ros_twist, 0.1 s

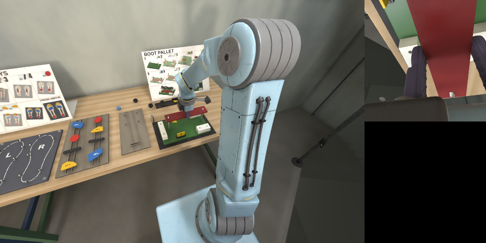R 468 -32 971, 2 -5 -100, 100 0 2, 43. Camera 13 158 1449, 65 -23 -73, -34 -94 0

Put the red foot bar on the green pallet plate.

twist: {linear: {x: -0.003, y: 0.001, z: -0.127}, angular: {x: 0.00, y: 0.00, z: 0.00}}
gripper: {position: 0.034}
